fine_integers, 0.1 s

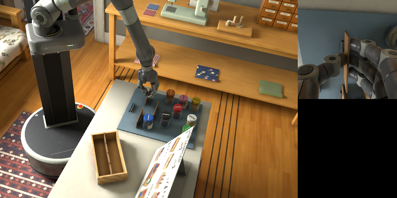R 380 482 848, 8 12 -99, 59 80 14, 0, tips 0 -11 176, 30 9 178, 0 9 178, -30 10 177. Base. Camera 1603 -92 2087, -65 31 -69, 35 93 8
38038,48208,84813,9657,29364,2130,0,0,-1138,17556,3034,880,17793,0,907,17804,-3034,997,17736,0,0,0

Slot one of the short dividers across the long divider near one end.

38164,48162,88216,9648,29365,2124,56,0,703,16685,3034,-73,17413,0,-283,17312,-3034,141,17387,0,1,0
